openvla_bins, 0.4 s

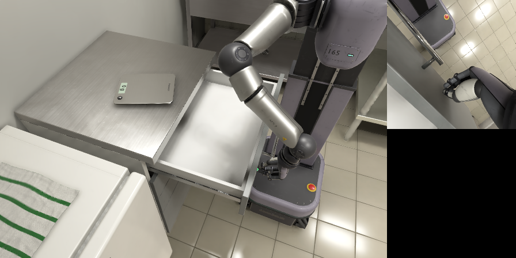R 228 132 878, -73 16 67, 58 67 46, 0, tips 14 35 104, 20 47 106, 5 47 105, -8 34 56. Camera 810, -4 -64 -77

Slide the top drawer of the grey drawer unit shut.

60 109 148 134 117 136 32 127 125 128 128 128 128 128 128 128 128 128 128
